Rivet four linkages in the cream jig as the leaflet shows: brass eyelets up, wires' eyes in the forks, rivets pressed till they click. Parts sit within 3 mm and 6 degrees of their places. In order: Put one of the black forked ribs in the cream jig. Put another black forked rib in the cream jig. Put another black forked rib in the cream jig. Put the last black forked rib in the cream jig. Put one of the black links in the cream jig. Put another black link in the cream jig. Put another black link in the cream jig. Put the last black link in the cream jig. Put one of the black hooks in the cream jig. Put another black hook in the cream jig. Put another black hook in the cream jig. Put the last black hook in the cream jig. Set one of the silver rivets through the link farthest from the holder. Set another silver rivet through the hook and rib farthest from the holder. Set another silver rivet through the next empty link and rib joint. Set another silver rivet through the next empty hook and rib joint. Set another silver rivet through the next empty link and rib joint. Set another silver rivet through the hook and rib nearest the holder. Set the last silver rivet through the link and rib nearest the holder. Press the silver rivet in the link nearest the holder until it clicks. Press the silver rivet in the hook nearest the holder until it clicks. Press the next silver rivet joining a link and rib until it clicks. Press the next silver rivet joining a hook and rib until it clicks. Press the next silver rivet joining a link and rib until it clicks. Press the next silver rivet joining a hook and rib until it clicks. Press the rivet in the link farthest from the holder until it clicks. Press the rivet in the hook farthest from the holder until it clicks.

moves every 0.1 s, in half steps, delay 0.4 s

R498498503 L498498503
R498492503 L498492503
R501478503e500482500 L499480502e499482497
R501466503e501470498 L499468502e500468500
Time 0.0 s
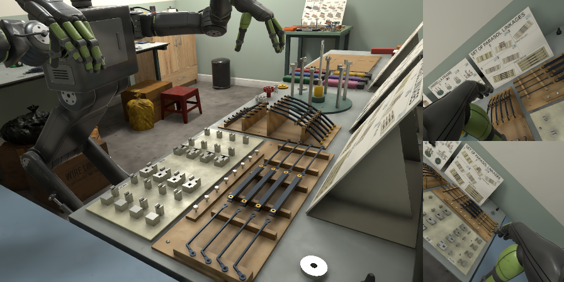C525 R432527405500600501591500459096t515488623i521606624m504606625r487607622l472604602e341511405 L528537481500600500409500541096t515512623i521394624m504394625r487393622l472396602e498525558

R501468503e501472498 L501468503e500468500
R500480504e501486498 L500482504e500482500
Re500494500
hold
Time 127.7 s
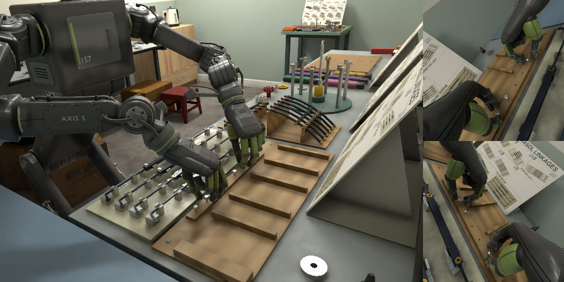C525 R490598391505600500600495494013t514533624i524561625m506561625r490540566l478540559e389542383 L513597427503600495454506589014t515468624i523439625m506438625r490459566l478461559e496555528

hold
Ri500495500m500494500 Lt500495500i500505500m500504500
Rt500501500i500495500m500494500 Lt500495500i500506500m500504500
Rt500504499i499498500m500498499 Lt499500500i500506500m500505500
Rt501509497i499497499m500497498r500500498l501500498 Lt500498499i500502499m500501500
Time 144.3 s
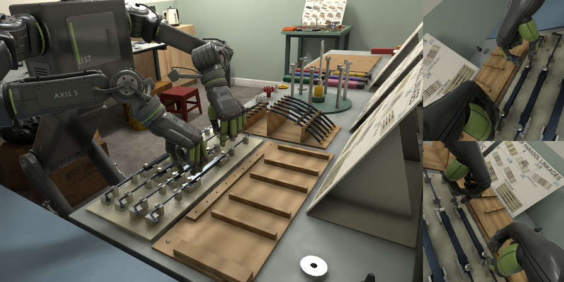C525 R480589405498600500600502495014t515532625i523562625m506561625r490540566l479539559e385538381 L502588439500600501454499589000t523454583i518452625m506457576r490460570l478462563e500552535

Rt497546461i499530479r494596498l481578513
Rt490527477i500513488m498519486r498559477
Rt492509493i499501499m499504496l497519491
Rt498493506i493478518m499479512r500497501l500503497
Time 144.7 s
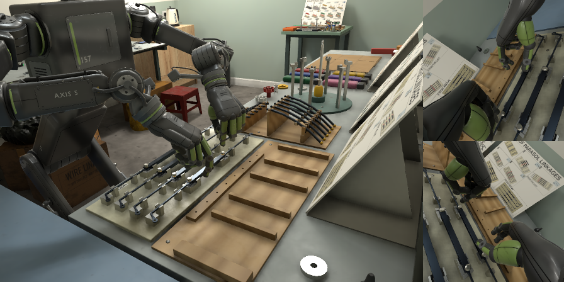C525 R480589405498600500600502495033t560558612i527611621m507603630r488548601l478540577e385538381 L502588439500600501454499589000t522456581i517453624m506457574r490460566l477461560e500552535

Rt494478514i490444529m499432515r502452519l502483509
Rt483464513i493419522m501403484r505411499l510444505
Rt470456502i497430508m502421457r507408462l516427478
Rt472463495m503461456r506446445l514444462
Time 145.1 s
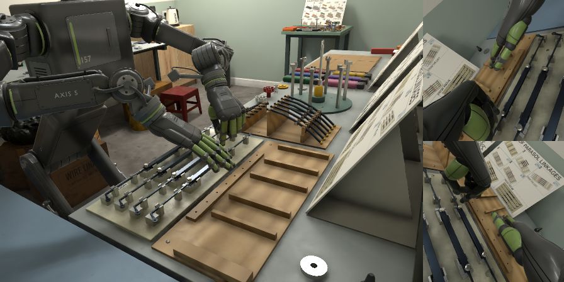C525 R480589405498600501600502495027t560602574i526641600m504648608r483642601l460616592e385538381 L502588439500600501454499589000t521456581i517453624m506457574r490460566l478461560e500552535

Rt479475493l509479462
Rt491489497m501498493l504497482
Rm500500495l501500493
Rt498498498i500498500 L498506503
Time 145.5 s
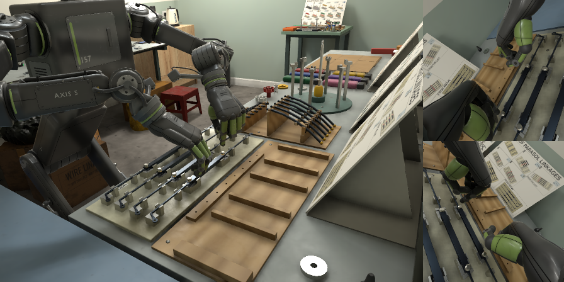C525 R480589405498600500600502495000t543570589i517565628m505552601r488555605l468560599e385538381 L502588439500600501454499589000t521456581i517453624m506457574r490460566l478461560e500552535

L497520505500502500500
Ri500498499m500500499 L499528506
Rt499500499 L500528504
L499526502
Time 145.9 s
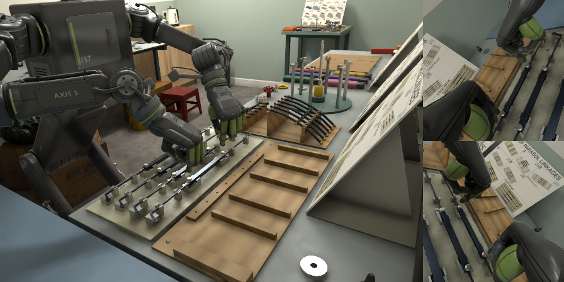C525 R480589405498600500600502495000t523546583i517550625m507543577r490540567l478539561e385538381 L502588439500600501454499589000t521456581i517453624m506457574r490460566l478461560e500552535

L498534503i500498501
Ri500502501 L499536506
L495536509i499494502
L494536510506500501500i499494502
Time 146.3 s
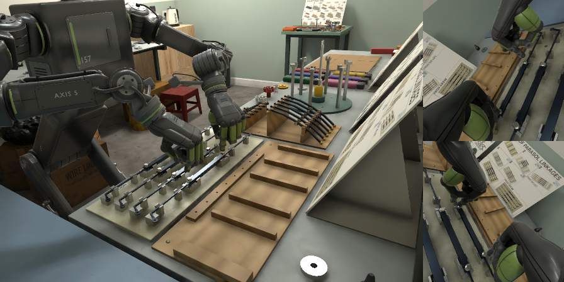C525 R480589405498600500600502495000t521544581i517546624m506543575r490540567l477539560e385538381 L501593439500600501455499589000t521456581i518454624m506457574r490460566l478461560e499554536

Li498491503
Lt500499500i498490503
R502506501499502502500 L495520509i498489504
R502522501 L495496509e504490500
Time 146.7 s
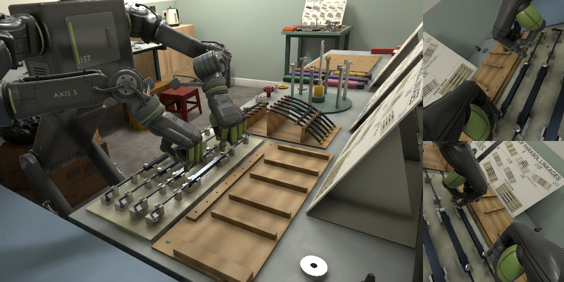C525 R480589405498600500600502495000t521544580i518547624m506543574r490540567l477539560e385538381 L502593438500600499454501589000t521456581i518458622m506457574r490460566l478461560e498555536

R499530502 L484482516i498489503e507488504
R499528502 L463480527e504496516
R496524502 L450484533i500501500e502504520
R492534502i499503501 L458492528i500502499e500506516
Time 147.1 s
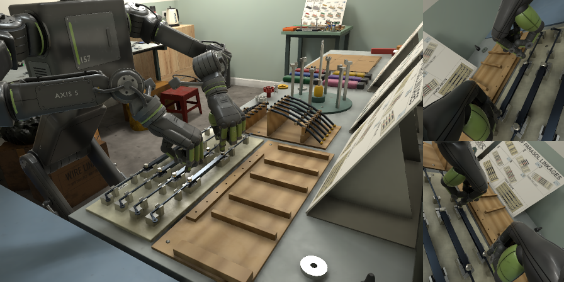C525 R480590405498600500600502494000t521544580i518548625m506543574r490540567l477539560e385538381 L501593439500600501455499589000t521457581i518455624m506457574r490460566l478461560e498555536

R492538502 L475498518e499504509
Ri499505502 L491500507i500501500
R489536503 Li500502500
hold
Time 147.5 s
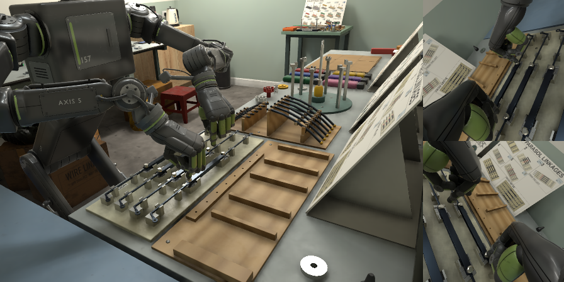C525 R481594405499600500600501494000t521544580i518544623m506543574r490540567l477539560e386540381 L494590444500600501455499589000t521456580i517450625m506457574r490460566l478461560e499554539

Li500501500
Ri498511504
hold
L499500497
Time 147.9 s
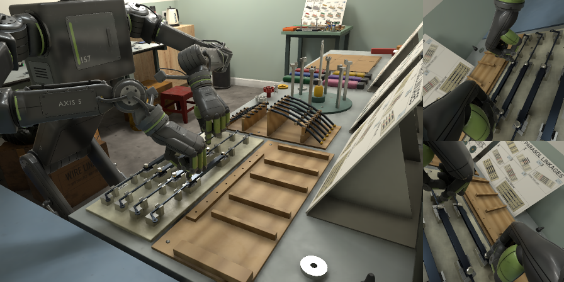C525 R482594405500600500600500494000t521544580i518542622m506543574r490540567l477539560e386540382 L492590446500600502454498589000t521456580i517452625m506457574r490460566l478461560e499554540

hold
hold
Ri498512504
hold
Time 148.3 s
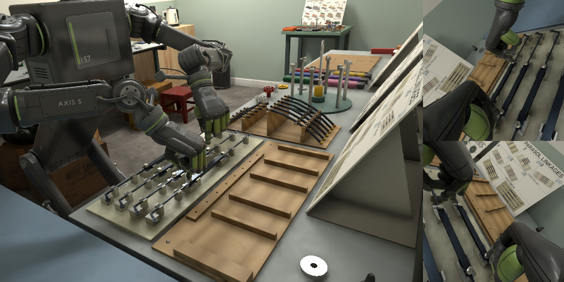C525 R482594405500600500600500494000t521544580i518543623m506543574r490540567l477539560e386540382 L492590446500600502454498589000t521456580i517452624m506457574r490460566l478461560e499554540

R488532504i497513504
R489510503i497514504 L500506500
R485488505i497514504 L500514500
R469482517i498512503 L500522500
R454482531i499505501e470488492 L499524502
R453490532i501493498 L496530507
R467496524i501491498 L495538509
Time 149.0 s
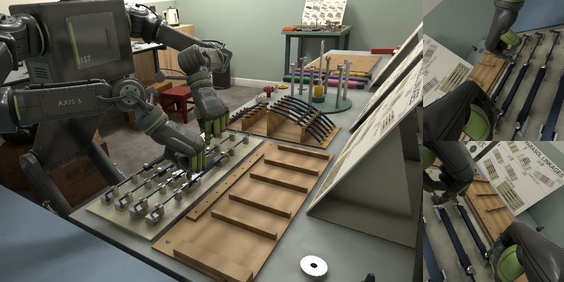C525 R481593405499600500600501494000t521544580i517546624m506543574r490540567l477539560e386540382 L492591446500600502455498589000t521456580i517452624m506457574r490460566l478461560e499555540

R484498511 L495538509
Li499495502
Li499492503
Ri500499500
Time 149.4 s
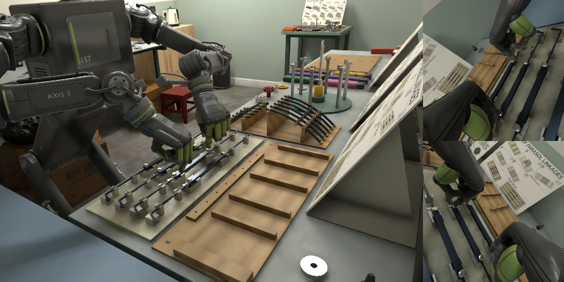C525 R473591410498600500600502494000t521544580i516556626m506543574r490540567l477539560e380538380 L492593445501600500454500589000t521456580i518456623m506457574r490460566l478461560e498556540

hold
Li498491503
R500500500 Li498490503
Li498489504
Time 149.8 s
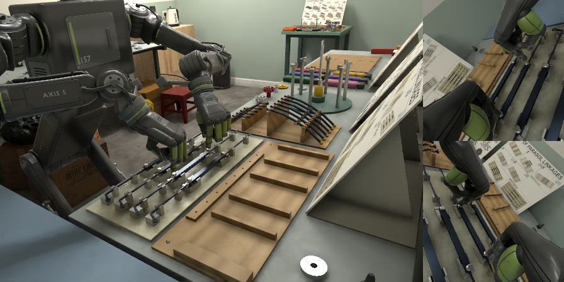C525 R471591411498600500600502494000t521544580i517549625m506543574r490540567l477539560e379538380 L493593444501600499454501589000t521456580i518458622m506457574r490460566l478461560e498556540

Li498490503
Li498490503
Li498488504
hold
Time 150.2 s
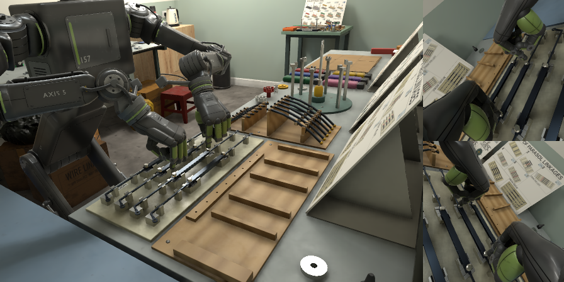C525 R471591411498600500600502494000t521544580i517547624m506543574r490540567l477539560e379538380 L492593444501600499454501589000t521457580i518457623m506457574r490460566l478461560e498556540

R502504501 L494524510
R502512501 L494498510i498487504
R500518500 L483484518i498487504
R499522502 L463482527i498490502
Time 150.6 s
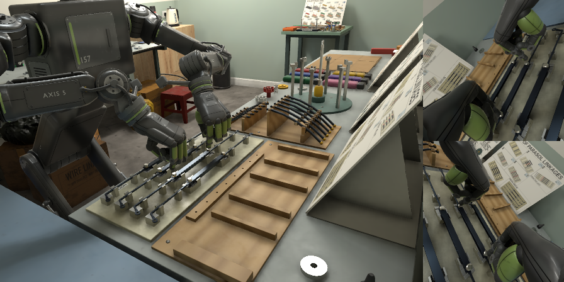C525 R471591411498600500600502494000t521544580i517547624m506543574r490540567l477539560e379538380 L493593444501600499454501589000t521456580i518457622m506457574r490460566l478461560e498556540

R496526502 L450488533i500502500
R493534503i500502501 L457494530i501506498
R492540502 L475498518i501507498
Ri499504501 L490500506
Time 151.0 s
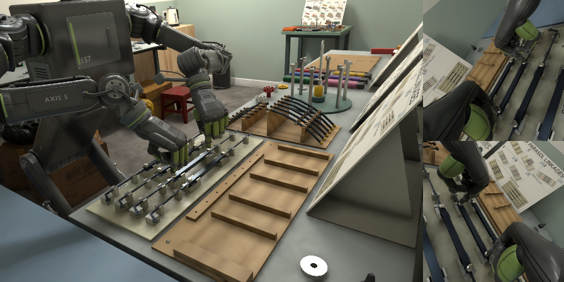C525 R471593411498600500600502494000t521544580i518545624m506543574r490540567l477539560e379539380 L490591447500600502454498589000t521456580i516444627m506457574r490460566l478461560e499555541

Ri499506502
R487536506500500507500i498509503 Li501504499
R485536505i498511504 Li501504499
Ri498512504
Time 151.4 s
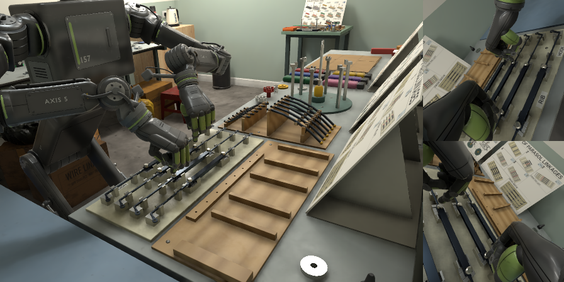C525 R472594411500600500600500494000t521544580i518542622m506543574r490540567l477539560e379540380 L482590452500600502454499589000t521456580i517450625m506457574r490460566l478461560e498557543

R485522505i498513505 L500502500i499500500
R485498505 L500510500i499499501
R477484512i498512504 L500518500
R461482526i499508502 L501524503i500499500e499504506
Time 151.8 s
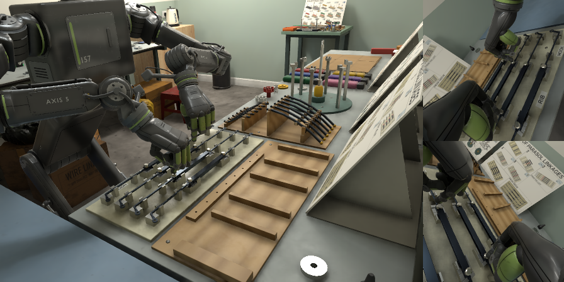C525 R473594411500600500600500494000t521544580i518541622m506543574r490540567l477539560e379540380 L482590452500600502454498589000t521456580i518453624m506457574r490460566l478461560e498557543

R452486534i500498499 L500526504
R457494530 L496534507i500498501
R474498517i501492498e485494498 L497538510i499494502
Re497492498 Li499493502
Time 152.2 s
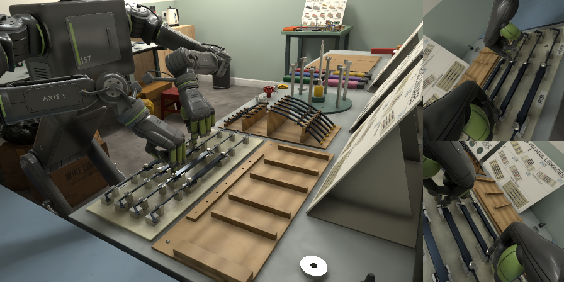C525 R469592412497600500600503494000t521544580i516554626m506543574r490540567l477539560e378539380 L482593451500600501455499589000t521456580i518455624m506457574r490460566l478461560e498558543

L495538509
R502500501i500499500 Li498492503
Ri500501500 Li498490503
R502502501 L494522510i498489504
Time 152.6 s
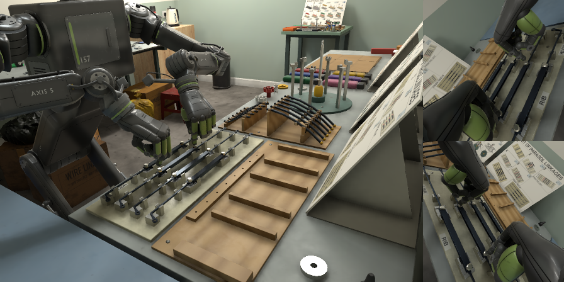C525 R461591418497600500600503494000t521544580i517549625m506543574r490540567l477539560e373539379 L483593451501600499454501589000t521457581i518457623m506457574r490460566l478461560e498558544

R502510501 L494498510
R502520501 L484484516
R500524500i500502501 L463482527i499494502
R496524502i500502501 L452486534i500502500
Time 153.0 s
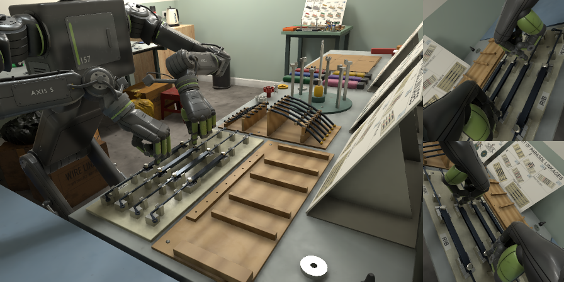C525 R461591418497600500600503494000t521544580i518546624m506543574r490540567l477539560e373538379 L483593451500600499454501589000t521457581i518457623m506457574r490460566l478461560e498558544

R493534503i499502501 L458494528i501505499
R492538502i499504501 L475498518
Ri499506502 L490500506
R486536503
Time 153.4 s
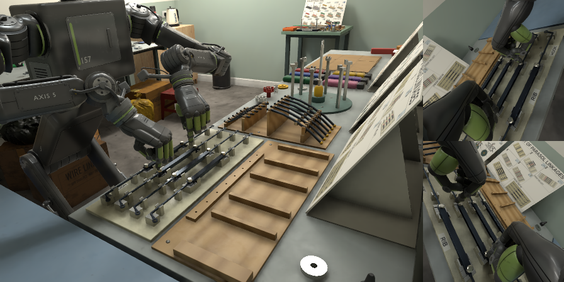C525 R462594417498600500600502494000t521544580i518543623m506543574r490540567l477539560e373539380 L477590455500600502454498589000t521456580i516446626m506457574r490460566l478461560e498558544

Ri498509504
Ri498511504 L500498500
Ri498512505
R486522503i498513505 L500502500
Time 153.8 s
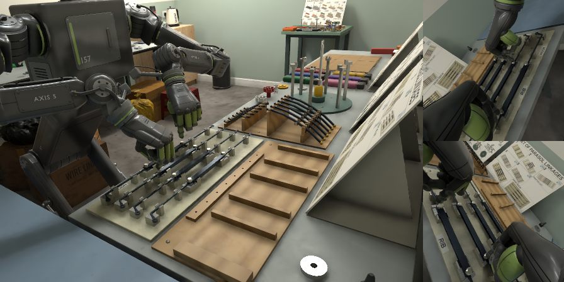C525 R463594417500600500600500494000t521544580i519540621m506543574r490540567l477539560e373540380 L472590458500600502454499589000t521456580i518453624m506457574r490460566l478461560e497559545

R486498503 L500510500
R477484512i498512504 L500520500
R461482526i498511503 L500524500
R452486534i499500500 L498526503
R458492528i500497499 L496534507i499498501
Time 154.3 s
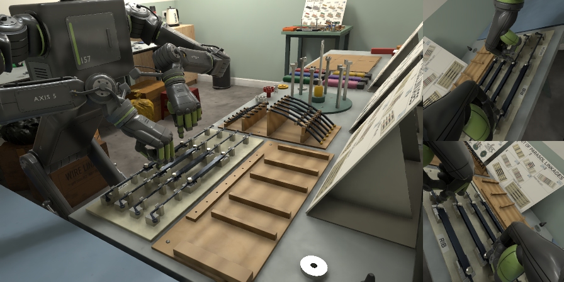C525 R462594417499600500600501494000t521544580i518542622m506543574r490540567l477539560e373540380 L472590458500600502455498589000t521456580i518453624m506457574r490460566l478461560e497559545

R474498517i501495499 L496538507
R490500506 L497538510i499494502e495506509
R499500502 Li499494502
Li498491503
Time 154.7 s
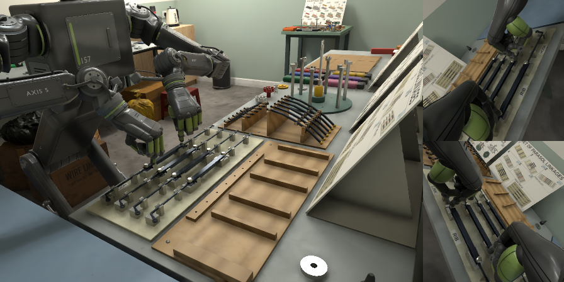C525 R455591422497600500600503494000t521544580i516553626m506543574r490540567l477539560e369539379 L473593457500600500454500589000t521456580i518456623m506457574r490460566l478461560e496561546

Li498488504
Li498487505
L492532514
R502506501 L493514512i497487505
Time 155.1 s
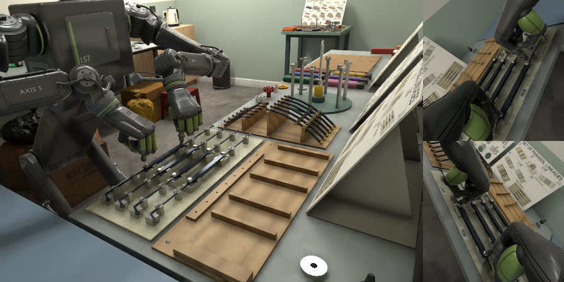C525 R451591424497600500600503494000t521544580i517547624m506543574r490540567l477539560e367539379 L473593456501600499454501589000t521456580i519459622m506457574r490460566l478461560e496560546

R502514501 L496492511i497486504
R500522500 L499472506
R499524502 L499456502i499495501
R496530502i499502501 L499456502i500502499
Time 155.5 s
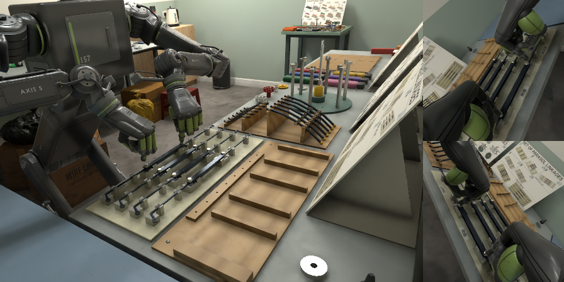C525 R451591424497600500600503494000t521544580i518547624m506543574r490540567l477539560e367539379 L473593457500600499454501589000t521456580i518458622m506457574r490460566l478461560e496560546

R493536503i499502501 L499464502i501503499
R492538502 L500478500
Ri499506502 L500492500i500498501
R486536503 Li499498501
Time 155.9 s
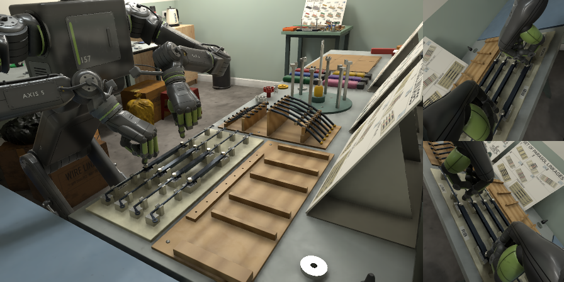C525 R452594424498600500600502494000t521544580i518544623m506543574r490540567l477539560e367540380 L473588458500600502454498589000t521456580i517448626m506457574r490460566l478461560e498558544

Ri498508503
Ri498509503
Ri498510503
hold
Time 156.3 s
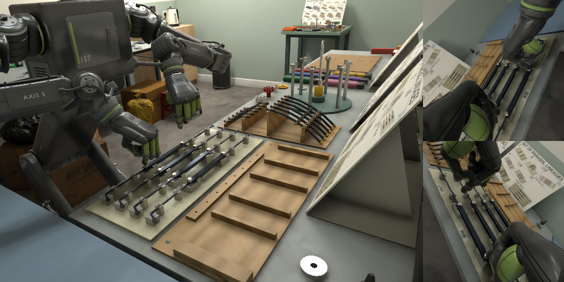C525 R453594424500600500600500494000t521543581i519540622m506543574r490540567l477539560e367541380 L472583458500600502455498589000t521456580i518454624m506457574r490460566l478461560e499556543

Ri498511504 L503500499
Ri498512504
Ri498513504
Ri498514504
Ri497515505
R489524503i497515505 L504496500500498500500
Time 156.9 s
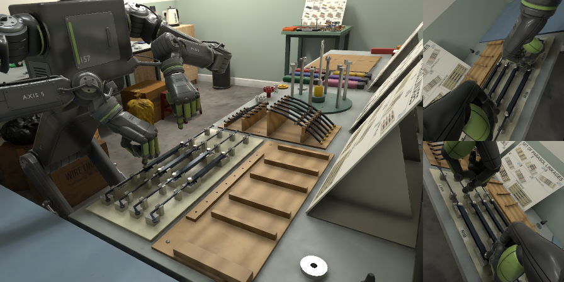C525 R453594424500600500600500494000t521543581i518541622m506543574r490540567l477539560e367541380 L472583458500600502455498589000t521456580i517452625m506457574r490460566l478461560e499556543

R490502501i497516505 L510486503500492500500
R494478499500504504500i497517505e503482495 L522472511500486500500
R497454493499508502500 L534462520498482499500
R497434482498512499500i500498500 L543462530498478499500
R494426466498518499500i501494499 L545464534498478499500e511474528
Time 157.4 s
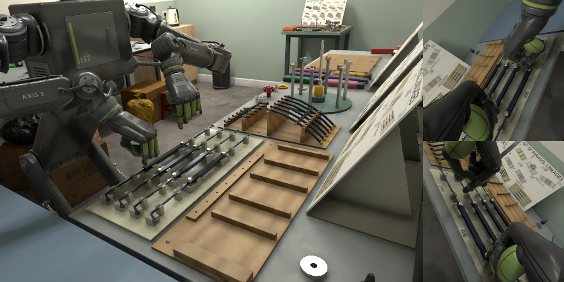C525 R452594424499600500600501494000t521543581i518544623m506543574r490540567l477539560e367540380 L473583458500600502454498589000t521456580i517452625m506457574r490460566l478461560e499556543

R492432451498522499500i501493498 L539470528498480499500
R492446447499522497500i501495499 L530478520500484500500
R493462449499520497500i501494498 L519488511500490500500
R495476462500516500500 L507494504
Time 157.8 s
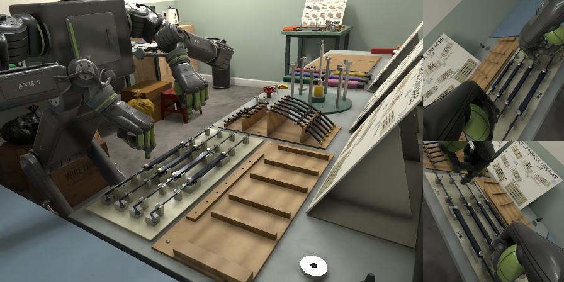C525 R452585422497600500599503488000t521544580i515559627m506543574r490540567l477539560e367536379 L480576462500600501443499582000t521456580i517452625m506457574r490460566l478461560e501552546

R496486479500510500500
Ri500498500
R500496500i500500501
hold
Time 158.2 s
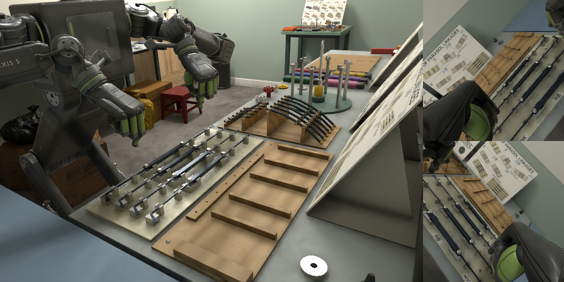C525 R450573410499600500596501473000t521544580i517551625m506543574r490540567l477539560e361530378 L487571466500600500433500574000t521456580i517452625m506457574r490460566l478461560e502549550

hold
hold
hold
R498498503 L498498503
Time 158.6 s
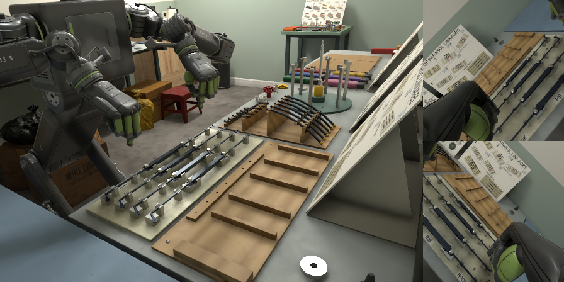C525 R450572407499600500595501468000t521544580i517548624m506543574r490540567l477539560e360529378 L487571466500600500433500574000t521456580i517452625m506457574r490460566l478461560e502549550

hold
L498498503
hold
hold
hold
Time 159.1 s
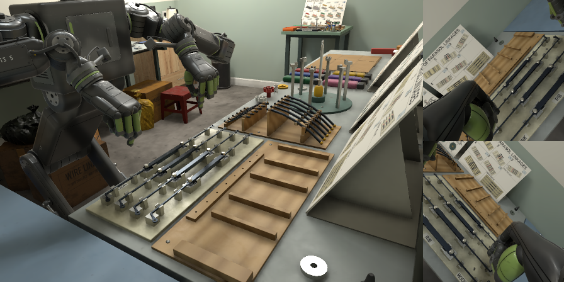C525 R450572407499600500595501468000t521544580i517548624m506543574r490540567l477539560e360529378 L487571466500600500433500574000t521456580i517452625m506457574r490460566l478461560e502549550

Lt500500507i499492502m500500504r500500501
Lt498508529i499473505m499498521r500501513l501502505
Lt495532542i501457502m498477542r499492537l500500526
Lt495551535i503455498m498445545r498456553l497475546
Lt496547517i502468496m499446530r498439542l493440539
Lt498530500i502479495m500460510r499447519l492437518
Lt499512497i503490497m500481500r500469501l498460498
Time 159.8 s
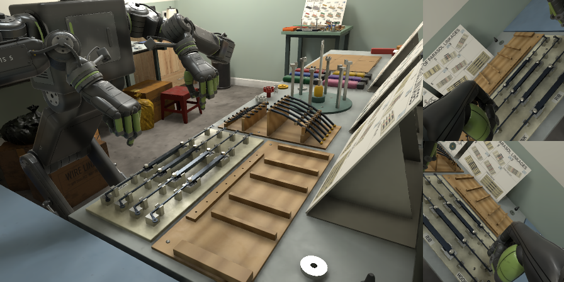C525 R450572407499600500595501468000t521544580i517548624m506543574r490540567l477539560e360529378 L486571466500600500433500574000t520458598i516435628m505457587r490462574l478462563e502549550

Lr500486498l500485494
Ll501494497
hold
Ll500498499
